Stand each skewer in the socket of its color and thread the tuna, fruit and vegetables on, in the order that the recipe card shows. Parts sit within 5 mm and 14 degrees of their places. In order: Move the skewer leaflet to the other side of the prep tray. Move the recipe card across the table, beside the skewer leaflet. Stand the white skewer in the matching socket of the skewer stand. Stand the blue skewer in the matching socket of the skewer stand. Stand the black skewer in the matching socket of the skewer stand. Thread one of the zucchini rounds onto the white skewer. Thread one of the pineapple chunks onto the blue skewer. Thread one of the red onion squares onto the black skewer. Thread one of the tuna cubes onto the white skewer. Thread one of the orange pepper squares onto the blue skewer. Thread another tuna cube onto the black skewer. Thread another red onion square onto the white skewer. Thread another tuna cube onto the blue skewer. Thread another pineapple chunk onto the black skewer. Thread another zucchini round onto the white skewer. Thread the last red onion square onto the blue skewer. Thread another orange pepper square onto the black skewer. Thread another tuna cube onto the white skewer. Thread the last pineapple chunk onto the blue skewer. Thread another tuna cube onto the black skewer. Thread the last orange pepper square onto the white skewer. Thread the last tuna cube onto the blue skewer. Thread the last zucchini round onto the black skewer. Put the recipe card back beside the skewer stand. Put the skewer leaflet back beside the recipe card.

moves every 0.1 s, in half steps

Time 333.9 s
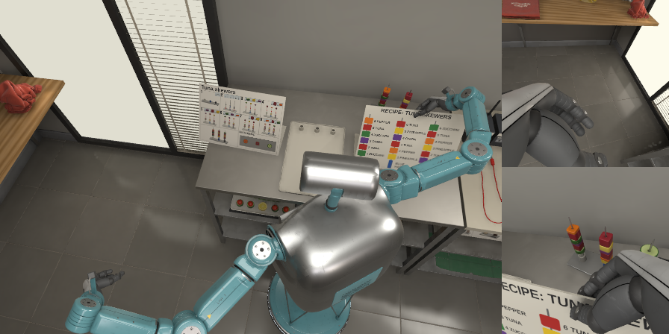C558 R663799490428567483519543588000t516540623i521551625m505551624e674756407 L376776320541567561590458486036t515479625i521428626m504428625e442767277

Rt499500500i500499500m500499500
Rt500499500i500501500m500501500
Rt500499500i500501500m500502500
Rt501499499i500502499m500502499
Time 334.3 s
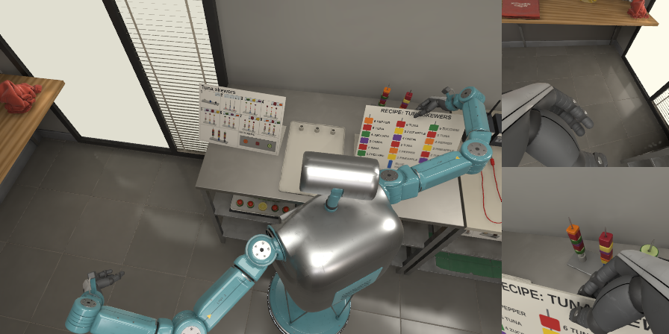C558 R663799490428567483519543588002t515537624i520554625m505554625e674756407 L376776320541567561590458486036t515479625i521428626m504428625e442767277

Rt501498499i500502499m500503499
Rt500491500i500510500m500509500
Rt500486501i500515501m500515501
Rt499487501i500515501m500515501
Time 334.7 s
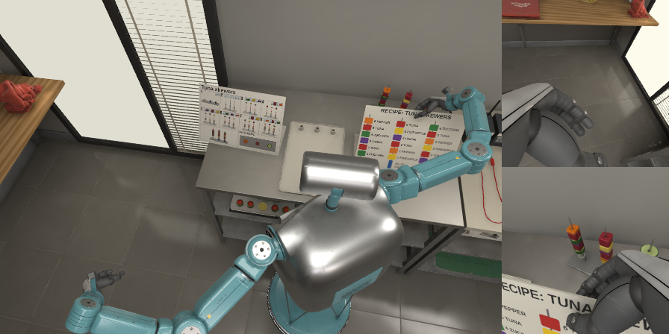C558 R663799490428567483519543588023t516527624i521566625m505565625e674756407 L376776320541567561590458486036t515479625i521428626m504428625e442767277

hold
hold
Rm499502500
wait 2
R500496502
